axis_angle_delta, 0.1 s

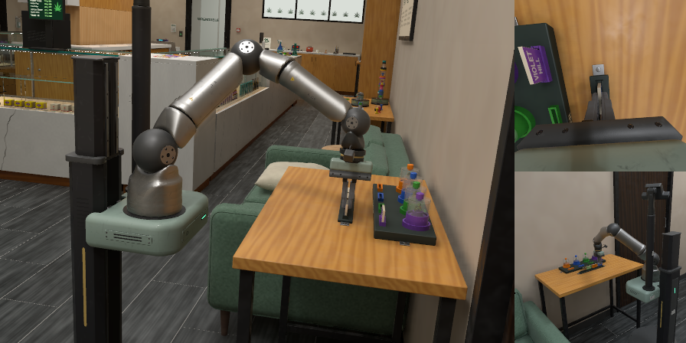R 540 147 43, 0 -9 -100, -100 -3 0, 5. Base. Camera 588 -1315 488, -20 95 -25, 97 22 6

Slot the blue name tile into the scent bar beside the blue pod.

position: -0.1 0.1 0.8; gripper: 0.0
base: 0.0 0.0 0.0
